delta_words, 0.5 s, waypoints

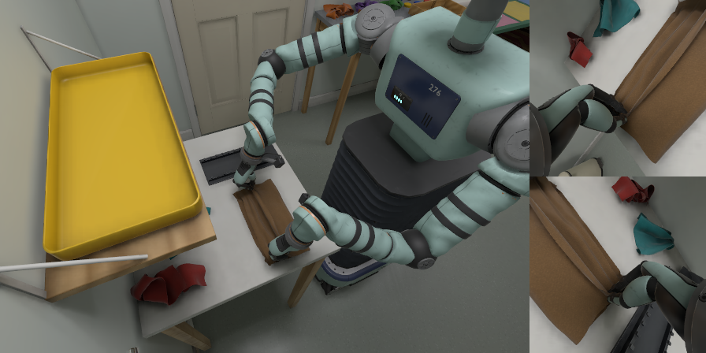R -25 682 465, 26 95 16, -81 31 -51, 0, tips 12 34 105, 18 40 105, 2 38 104. L 75 682 256, 29 95 8, 92 -30 26, 0, tips 14 -38 102, 20 -47 105, 4 -43 103. Base. Camera 709, 2 80 59, 100 -3 0

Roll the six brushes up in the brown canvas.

R left 5 down 10 near 2 tipleft 1t503523490i497485492m502494496 L left 3 down 10 near 2 tipleft 1 open 1t501485492i497512495m500503499
